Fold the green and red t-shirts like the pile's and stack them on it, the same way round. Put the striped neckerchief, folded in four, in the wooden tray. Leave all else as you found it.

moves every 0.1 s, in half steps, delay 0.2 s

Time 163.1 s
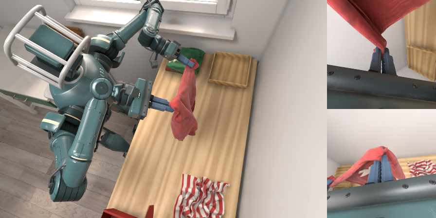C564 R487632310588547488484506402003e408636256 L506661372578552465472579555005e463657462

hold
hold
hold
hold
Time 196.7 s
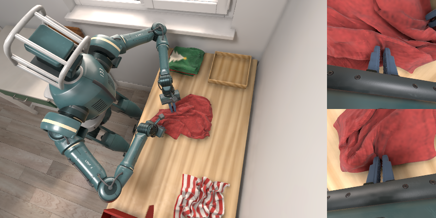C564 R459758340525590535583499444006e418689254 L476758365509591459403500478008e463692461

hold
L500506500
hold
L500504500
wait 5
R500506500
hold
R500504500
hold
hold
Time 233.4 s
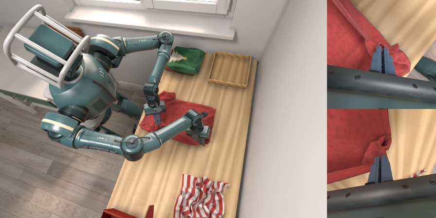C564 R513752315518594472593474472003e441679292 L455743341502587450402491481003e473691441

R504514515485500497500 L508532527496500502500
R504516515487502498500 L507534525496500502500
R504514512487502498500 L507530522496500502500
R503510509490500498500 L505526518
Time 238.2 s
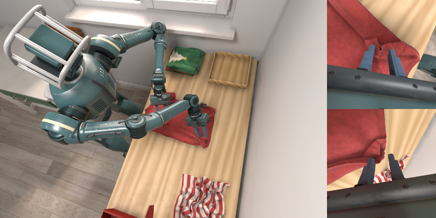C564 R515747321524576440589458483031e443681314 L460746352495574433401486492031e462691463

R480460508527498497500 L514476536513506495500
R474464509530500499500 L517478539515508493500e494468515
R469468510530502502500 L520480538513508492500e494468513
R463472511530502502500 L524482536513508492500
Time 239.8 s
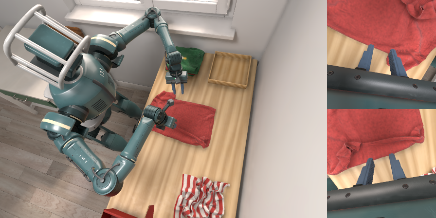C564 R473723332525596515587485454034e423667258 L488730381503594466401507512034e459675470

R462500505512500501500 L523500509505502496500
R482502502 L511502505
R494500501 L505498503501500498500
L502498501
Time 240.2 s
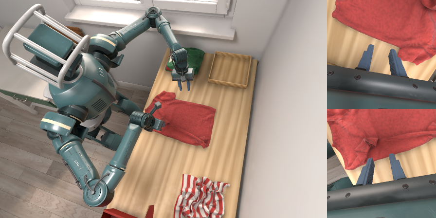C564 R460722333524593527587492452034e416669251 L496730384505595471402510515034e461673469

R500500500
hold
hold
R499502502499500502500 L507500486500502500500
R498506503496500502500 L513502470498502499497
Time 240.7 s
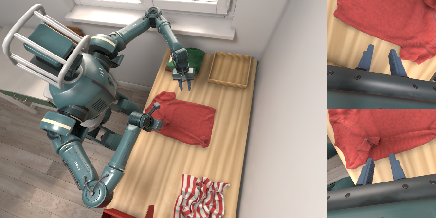C564 R459722334524593528587492452034e416669250 L497730385505596471402510515034e461673469

R494512505495500504500 L520502453498502499500
R493514507495498504500 L527504441497504498500
R492518509492498504500 L530506428497504498500
R492520509491498506500 L532508422497504498496
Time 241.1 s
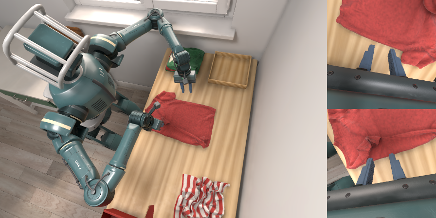C564 R459723334522594526588493452034e417669252 L499730379505595470402511516031e464674464

R492522509491498506500 L530510421496504499500e534502434
R492524509492498504500e518502520 L529512420494506498500
R492526509492498504500 L526512421495506497500
R493524510491498506500 L523512421495504497496
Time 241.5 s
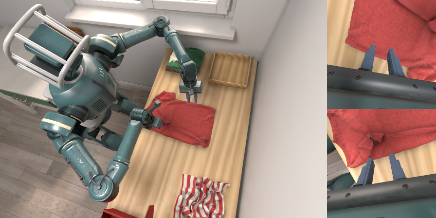C564 R457728336518596521589493454034e421670255 L505732363505594468403512519027e472675450

R493530507491498506500 L519516423497504498500
R493530507491496506500 L518516422495504497500
R493530507491496506500 L515518423497504498500
R494530508491498506500 L512520423497504498497
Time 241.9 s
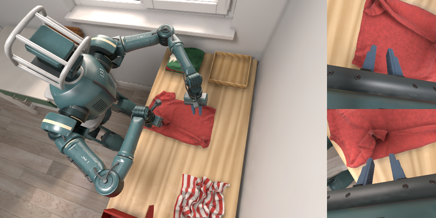C564 R455733338514598515590494456034e425671259 L510735346505593465404514523023e477677434

R497532508493498507500 L509524424497504500500
R495536507492498509503 L508530425498504503500
R495538507492498509500 L505536426498504503500
R495538507492498509500 L503538426499504502497
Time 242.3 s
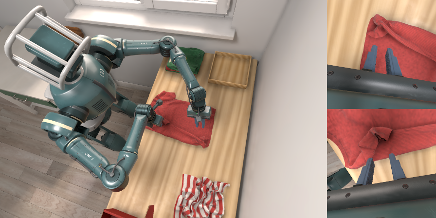C564 R454740340509599509591496458034e429674264 L512739329504592462404515525020e478681418

R497534505493498507500 L502536433499502502500
R497530505494498505500 L502532445499502502500
R498522503495498504500 L500524461
R500518503496498502500 L499518473
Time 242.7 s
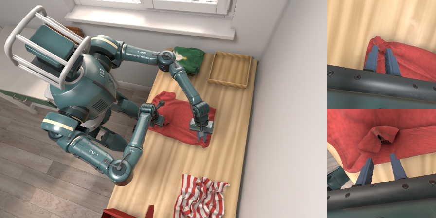C564 R453748341502600503591499460037e432677269 L513747314500592461405512528017e475686399

R499520504 L500520486
R501524506 L502528497
R503522507 L503528502
R503518509 L502524501
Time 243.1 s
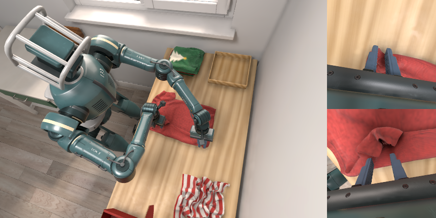C564 R453753342500600500592500461037e434680272 L512752307500592461405512528017e471689390

R502512511 L501512498500500500497
R504506512 L500504500500500500509
R505502513500500500497 L502502504
R507500515500500500496 L504502508
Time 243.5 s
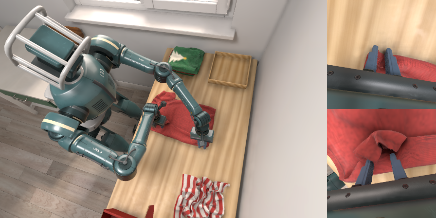C564 R454757343500600500592500461037e434682274 L513757307500592461405512528014e470691389

R506500516 L504500508
R507502517500500500503 L503500509
R506502519 L504500512
R508502520 L507500515
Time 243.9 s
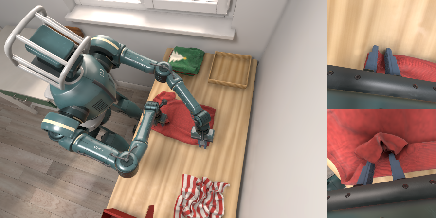C564 R455757346500600500592500461033e436683277 L513757308500592461405512528016e470691390

R510500521 L507500517
R508500523 L506500519
R509502526 L508500520
R509502526 L508500523
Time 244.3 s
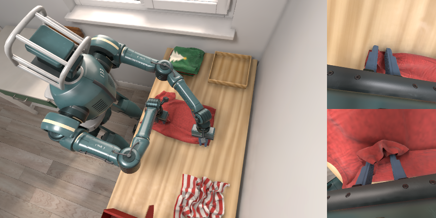C564 R457757351500600500592500461036e437683281 L515757311500592461405512528016e471691393

R511500527 L507500525
R512500528 L509502526
R513500531 L509502526
R513500531 L509500528
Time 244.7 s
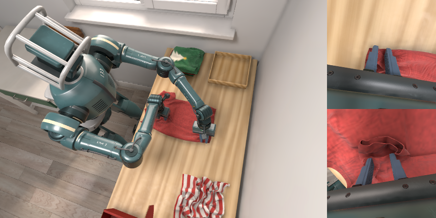C564 R459757356500600500592500461036e439684287 L516757316500592461405512528016e473691398

R513500534 L510500531
R513498534 L510498531500500500503
R511488527504500498500 L509486528
R507476522506500495497 L507472525504500498507
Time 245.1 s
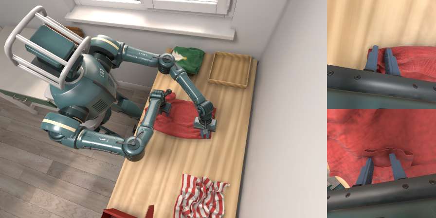C564 R462757363500600500592500461036e441685294 L519757322500592461405512528016e474691403

R507464525510500492496 L508456530506500495500
R506456533512500489500 L510446541510498492506
R507456539515500489500 L515446552510498492500
R509462543515500489503 L516456557510498492500
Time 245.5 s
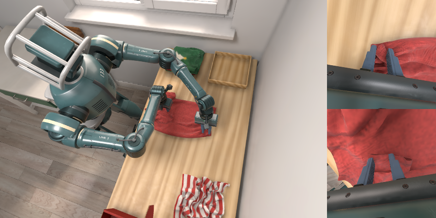C564 R464753368503600504592499461032e442683296 L520752328502593463405514529024e476688409

R508474545509498494500 L517476563500500503500
R507484546502494501500 L516490567491502513503
R507490546497492505500 L519498571484504520500
R505492545493492507500 L520498573482506522500
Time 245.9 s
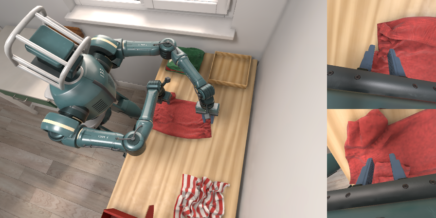C564 R465745377510599513592496461035e442681298 L524742340506594468405516528030e478682419

R503494541493492507500 L519498567484504520500
R502496533495494507500 L516500557486502517500
R501498523498496503500 L512500542491502513500
R501500516499498502500 L508500527494502508500
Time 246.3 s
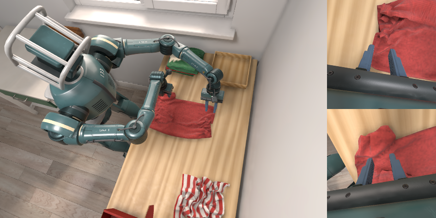C564 R467743387505599509594499467035e443680310 L528742355491590457405505530033e477685429

L504500512
R500500503
L500500500
hold
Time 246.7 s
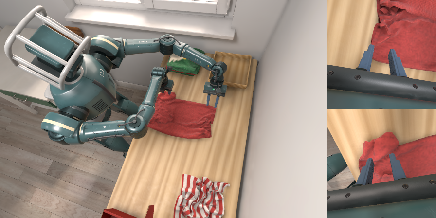C564 R467743390503600508595500469035e443680315 L530742362485586452405500531033e476686430

R501500498 L500500497
R501500491500502500500 L496500488503500500500
R501500481500508500500 L492500477506500499500
R501502471503512500500 L487500462507500497500
R502502462503516500500 L483502451509500497500
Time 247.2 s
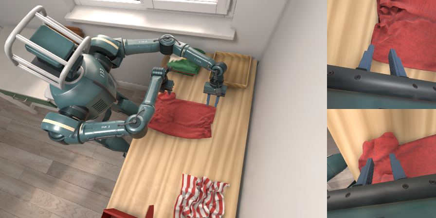C564 R467743390503600508595500468035e443680314 L530742361485587453405500531033e476686429

R500504454503520500500 L480504442511500498500
R500504451503522500500 L477506438512500496500
R502506452501522498500 L479508436512500496500
R502508452501520498500 L477510438511500495500
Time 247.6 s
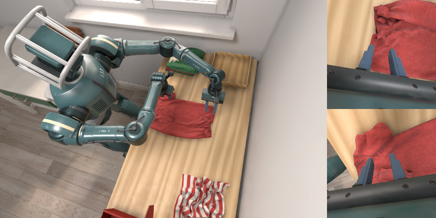C564 R467743382504599510590500457035e443680306 L526742351486590459405500531033e477685423

R502514452503520500500 L479516439509500497500
R502522455503518500500 L480524442507500497500
R501526460501516498500 L482528449507500497500
R501524467501512498500 L487528459
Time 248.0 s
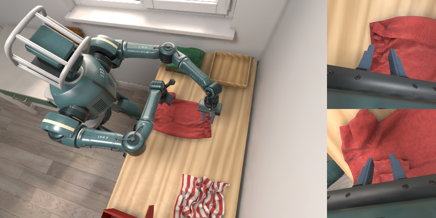C564 R467745372507599510583500444035e442681295 L521745338489594467405500531033e477685412

R502518477501510498500 L489520470504500498500
R501514484500506500500 L492514480
R500508493
L500504497
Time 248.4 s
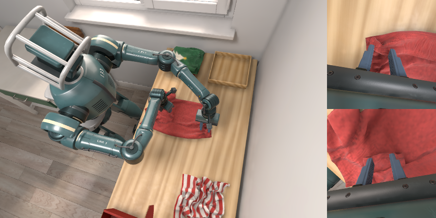C564 R467750365509599511577500436035e440683289 L518750329490595470405500531033e475686402

hold
hold
R498500499
R498510496 L499508502
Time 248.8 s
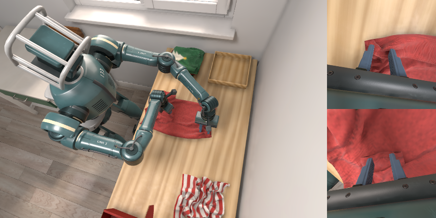C564 R467751364509599511576500435035e440684288 L517751327490595471405500531033e475687401

R496520495 L497518500
R495526494 L498524499
R495524494 L498520499
R496516495 L498514499
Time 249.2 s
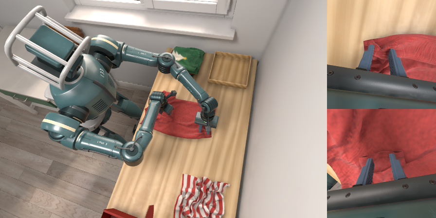C564 R467754363509599511576500435035e439685288 L517754328490595471405500531033e475688401

R498508499
R500504500 L500504500
L500504500
R500502500 L500504500
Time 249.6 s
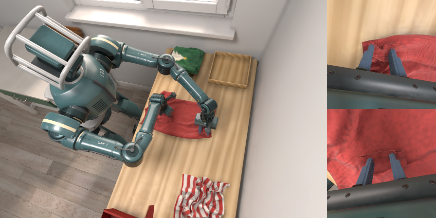C564 R466757362509599511576500435035e439687287 L517756327490595470405500531033e474689400

R500504500 L500504500
R500504500 L500504500
R500504500500500500496 L500504500500500500497
R500504500
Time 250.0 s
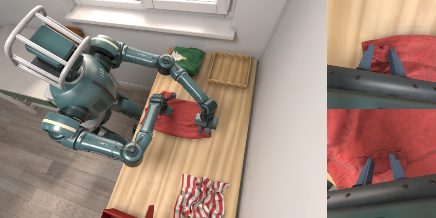C564 R466758362509599511576500435035e439687287 L517757327490595471405500531033e474690400

R498504499 L500502500
R498504499 L500504500
R500504500500500500497 L500504500500500500497
R500504500 L500504500
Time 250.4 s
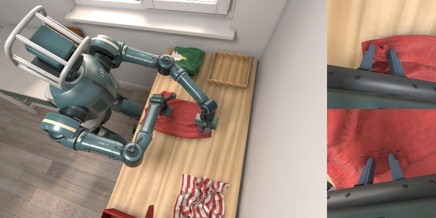C564 R466758362509599511576500435031e439688287 L517758327490595471405500531030e474690400

R500504500
R500504500 L500504497
R500504500500502500497 L501504498500500500497
L500502500500500500496
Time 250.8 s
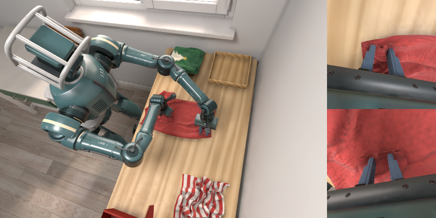C564 R466759362509599511576500435028e439688287 L517758327490595470405500531027e474690399

R500504500500500500497 L500502500
hold
hold
L500504500
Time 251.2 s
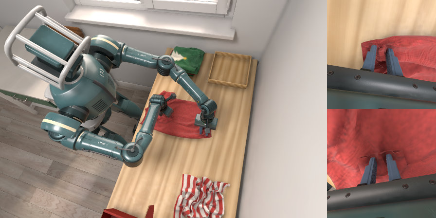C564 R466759362509599511576500435022e439688287 L517758327490595470405500531023e474691399

hold
hold
R501502498
hold
R500504500
hold
hold
hold
hold
L500504500
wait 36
R500502500500500500497 L500504500500500500496
hold
R501504498
hold
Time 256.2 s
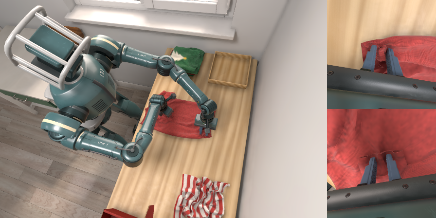C564 R466759362509599511576500435020e439688287 L517759327490595470405500531022e474691399

R500504500500500500496 L502504501500500500497
hold
R500504500500500500492 L500504500500500500492
R501504498500500500492 L500504500502500501492
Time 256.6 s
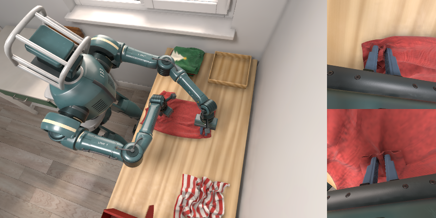C564 R466759362509599511576500435016e439688287 L517759327490595470405500531017e474691399

hold
L502504501501500498495
L502504501
hold
